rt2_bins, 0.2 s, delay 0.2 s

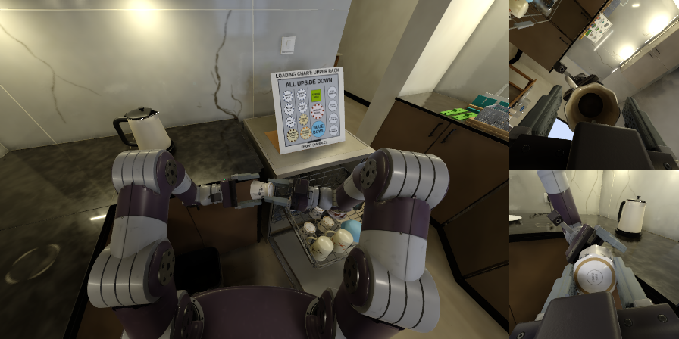R 394 -50 974, 21 98 -3, 94 -20 28, 53. L 415 -8 955, 12 -99 3, 53 9 84, 87. Base. Head 0 43. Camera 25 0 1416, 73 0 -68, 0 -100 0

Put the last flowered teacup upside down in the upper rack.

0 132 117 123 122 132 126 137 127 136 128 128 128 128 0 128 128 128 128 128
